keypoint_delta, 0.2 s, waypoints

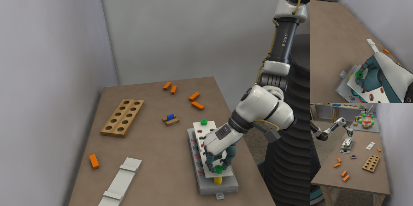R 129 572 501, 0 100 0, -98 0 -21, 7, tips 15 32 124, 15 63 125, 7 45 62, -10 41 57, -22 41 51. Base. Camera 667, -6 55 83, 99 10 0

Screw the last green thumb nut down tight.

R500501500493500497507500504t505534483i508463480m500500500r500502499l500500500 B500500500
